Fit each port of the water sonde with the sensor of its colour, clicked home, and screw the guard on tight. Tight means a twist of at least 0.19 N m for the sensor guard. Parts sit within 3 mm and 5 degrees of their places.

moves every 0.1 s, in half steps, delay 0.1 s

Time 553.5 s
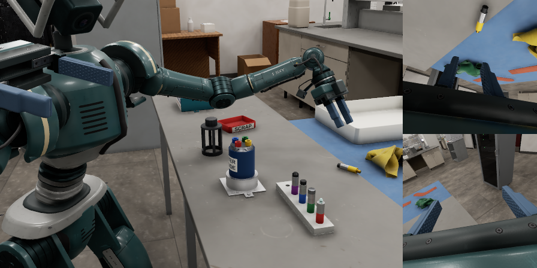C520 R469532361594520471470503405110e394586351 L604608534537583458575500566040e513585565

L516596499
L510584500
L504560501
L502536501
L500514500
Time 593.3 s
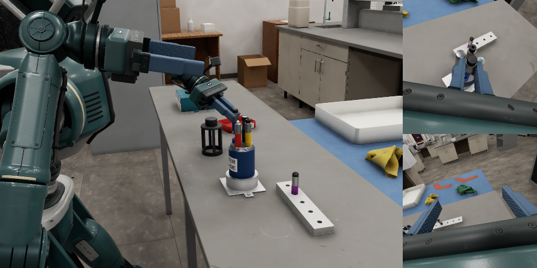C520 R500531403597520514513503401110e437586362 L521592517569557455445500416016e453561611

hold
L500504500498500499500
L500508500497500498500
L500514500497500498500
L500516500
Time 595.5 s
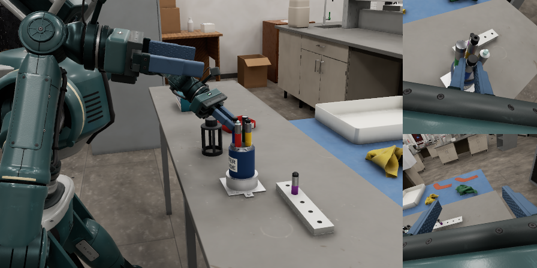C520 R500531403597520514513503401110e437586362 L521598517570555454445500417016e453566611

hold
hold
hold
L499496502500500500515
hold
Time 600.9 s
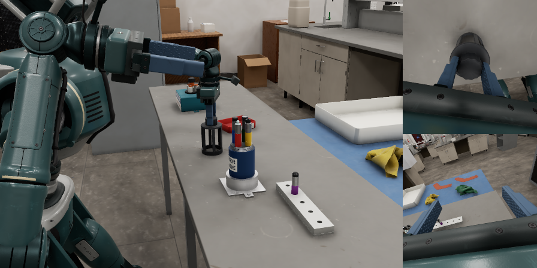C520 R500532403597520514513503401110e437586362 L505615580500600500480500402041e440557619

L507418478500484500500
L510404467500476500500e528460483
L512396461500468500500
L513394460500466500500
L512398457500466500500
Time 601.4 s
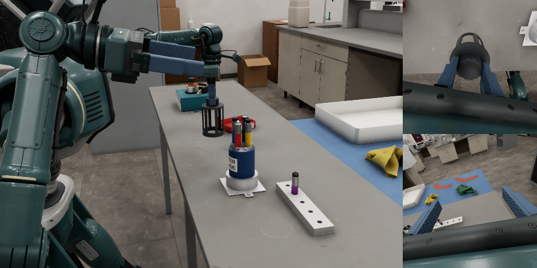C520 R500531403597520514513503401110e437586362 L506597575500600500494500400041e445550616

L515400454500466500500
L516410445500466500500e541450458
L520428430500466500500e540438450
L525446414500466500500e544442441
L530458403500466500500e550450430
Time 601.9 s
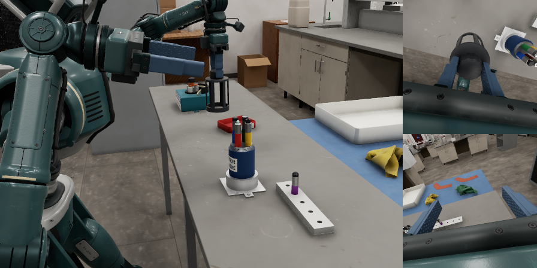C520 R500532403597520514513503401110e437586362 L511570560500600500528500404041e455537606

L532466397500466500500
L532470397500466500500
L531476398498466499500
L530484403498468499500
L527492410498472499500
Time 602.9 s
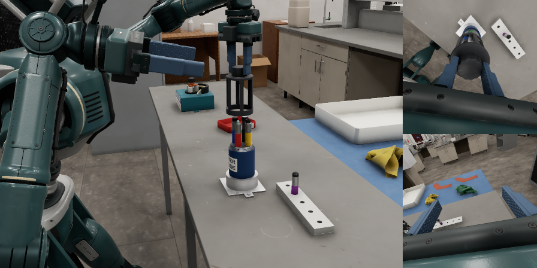C520 R501532403597520514513503401110e437586362 L524561516500600500568500427041e475525569

hold
hold
L500504503
L502508504
L502514504500498500500
L503518502
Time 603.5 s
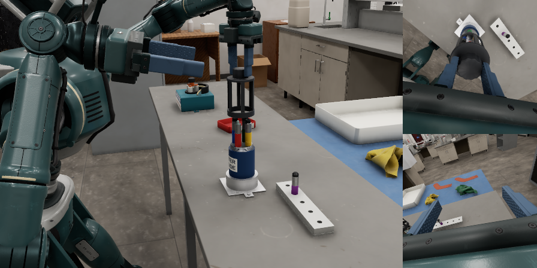C520 R500532403597520514513503401110e437586362 L525562515500600500568500427041e475525569

L502532501
L500542500
L500550500
L500552500
L500552500
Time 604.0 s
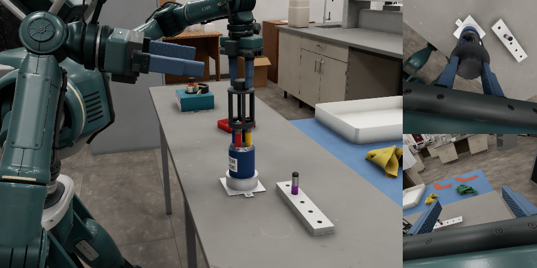C520 R500532403597520514513503401110e437586362 L525571516500600500569500427041e476529572

L502548501
L502540501
L500532500
L500524500
L500518500
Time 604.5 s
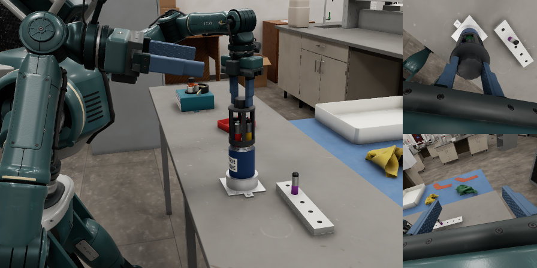C520 R500532403597520514513503401110e437586362 L525583516500600500569500427041e478534574

L500510500
L502502501500508500500
L502502501500546500500
L500502503501588498500
L500502503501612498500e502510504
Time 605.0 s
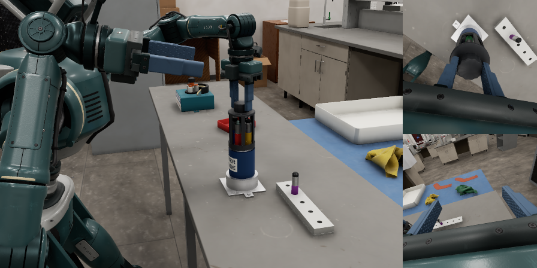C520 R500532403597520514513503401110e437586362 L525585515500600500564500424041e478536574

L500502503501616498500
L500504503501616498500
L500504503501616498500
L500504503501616498500
L500504503501616498500
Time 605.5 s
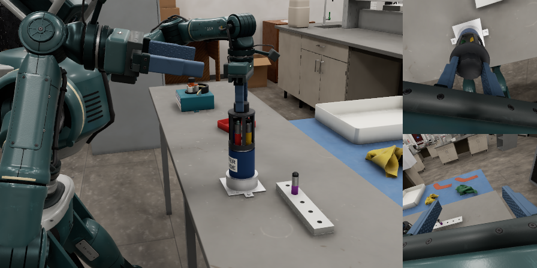C520 R500532403597520514513503401110e437586362 L525585515500600500462500408041e479539574

L502504504501616498500
L502504504501616498500e500506503
L502504504501618498500
L502504504501616498500
L502504504500616497500
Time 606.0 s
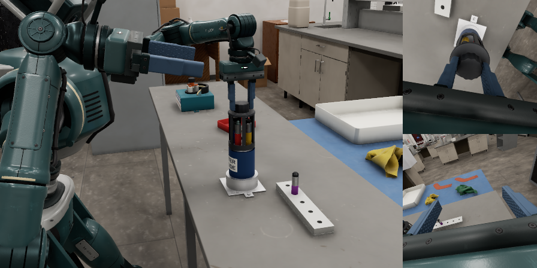C520 R500532403597520514513503401110e437586362 L525585515499600500401499487041e480541574

L502504504500616497500
L502504504500616497500
L502504504500616497500
L502504504500616497500
L502504504500616497500
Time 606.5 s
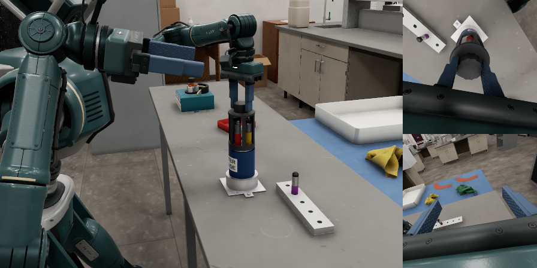C520 R500532403597520514513503401110e437586362 L525585515499600500438499579041e481544574

L502504504498616496500
L503504502497616498500
L503504502498616499500e498504506
L503504502498608499500
L503502502498570499500
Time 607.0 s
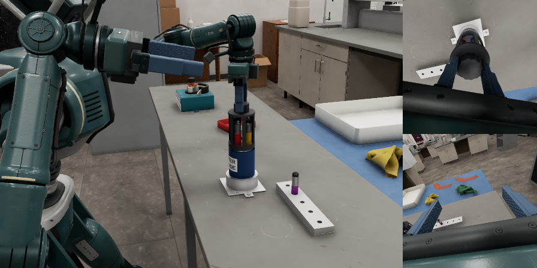C520 R500531403597520514513503401110e437586362 L525585515500600501537499593041e481546574

L503502502498528499500
hold
hold
L503504502498500499512
hold
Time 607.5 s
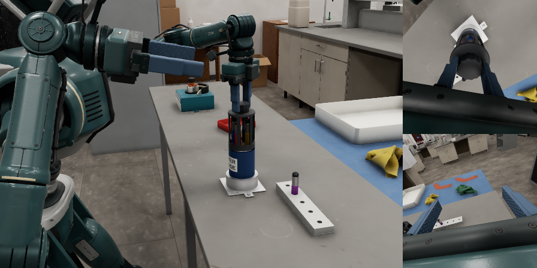C520 R500532403597520514513503401110e437586362 L525585515500600501564499577041e481546574

hold
L500500500
L498498499500492500500
L498500499500454500500
L498500499499412502500
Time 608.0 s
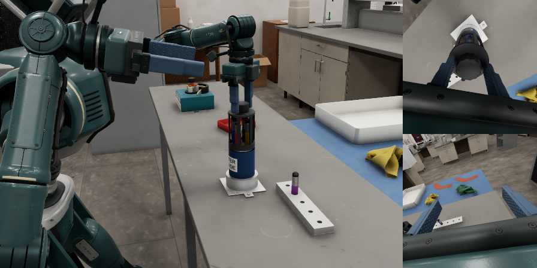C520 R500532403597520514513503401110e437586362 L525586516501600500563500578053e481546575

L498500499499390502500
L498498499500386500500
L498498499500388500500
L498498499500388500500
L500500500500386500500e497490500
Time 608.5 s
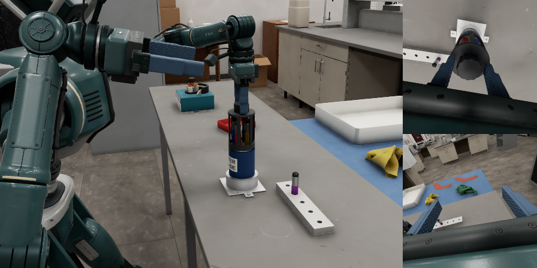C520 R500532403597520514513503401110e437586362 L525586515500600500487500599053e481545575

L500500500500386500500
L500500500499386502500
L500498500497386500500
L500500500500386500500
L500500500500386500500e496482499
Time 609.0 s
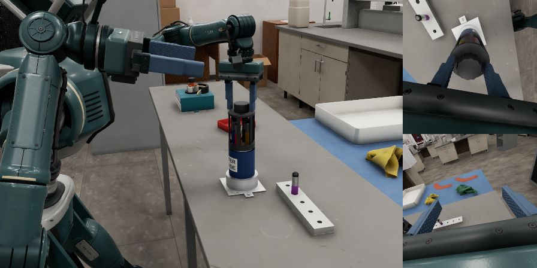C520 R500532403597520514513503401110e437586362 L525585515500600500405500531053e480543575

L501500498500386500500
L502498501500386500500
L500500500499388502500
L500500500500386500500
L500498500500386500500
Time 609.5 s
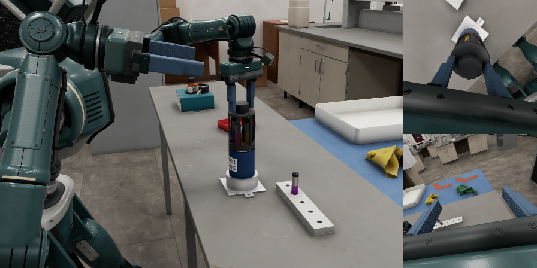C520 R500532403597520514513503401110e437586362 L525585515500600500418500443053e479540574

L498498499500386500500
L500500500500386500500
L500500500500386500500
L500500500498386499500
L500500500497386500500
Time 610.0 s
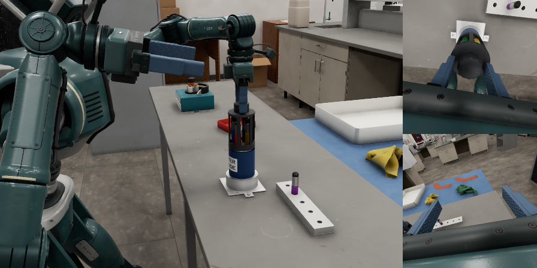C520 R500532403597520514513503401110e437586362 L525585515500600501506501400053e479537574

L500500500499388502500
L502498501499386502500e495482496
L501498498500386500500
L500500500500386500500
L498500499499386502500
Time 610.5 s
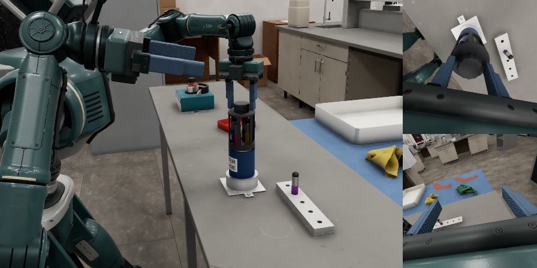C520 R500532403597520514513503401110e437586362 L525585515500600500589500454053e477533574

L500500500499394502500
L500500500500432500500
L500498500500474500500
hold
L500500500
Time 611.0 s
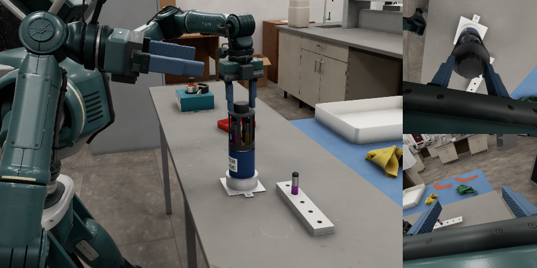C520 R500532403597520514513503401110e437586362 L525585515500600500594500533053e476530573

L500502500500500500460
L500502500500500500460
L500500500500500500460
L500500500500500500460
L500500500500508500490
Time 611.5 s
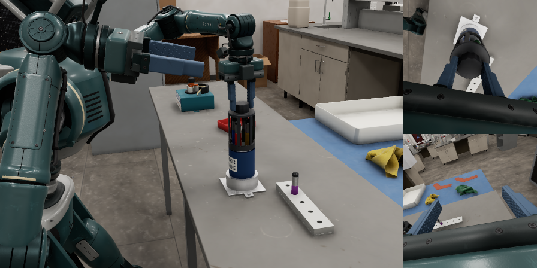C520 R500532403597520514513503401110e437586362 L525585515500600500594500533041e476531573

L500500500500546500490
L500500500500588500490
L500500500501610498500
L500500500501612498500
L500500500501614498500e502506501
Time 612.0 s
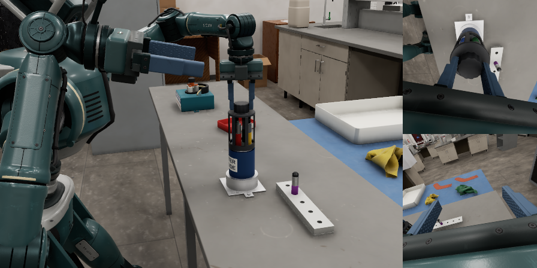C520 R500532403597520514513503401110e437586362 L525585515500600500600500492041e477533574

L500500500501614498500
L500500500501614498500
L500500500501614498500
L500500500500614497500
L500500500500614497500
